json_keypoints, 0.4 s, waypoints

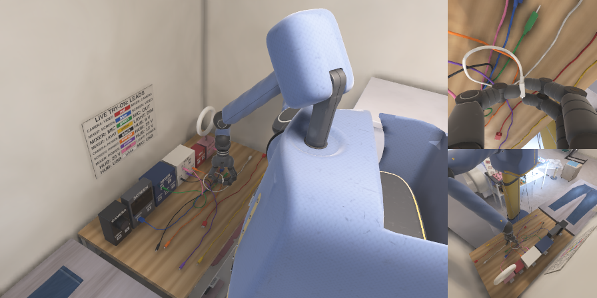R 395 -683 50, -8 11 -99, -97 -22 5, 1, tips 0 -13 157, 15 10 159, -15 10 159. Base. Camera 96 514 1234, 19 -76 -61, -96 -28 4
{"arm": {"points": [404.3, -695.3, 168.7, 405.2, -680.3, 49.2, 385.3, -684.8, 50.3], "thumb": [0.0, -13.0, 157.0], "index": [15.2, 10.4, 158.9], "middle": [-15.2, 9.6, 159.3]}, "base": [0.0, 0.0, 0.000]}

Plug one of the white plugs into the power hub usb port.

{"arm": {"points": [406.3, -701.5, 173.3, 409.4, -683.7, 54.3, 389.5, -682.0, 55.7], "thumb": [0.0, 6.5, 143.3], "index": [15.2, -6.5, 149.0], "middle": [-15.2, -8.4, 148.4]}}
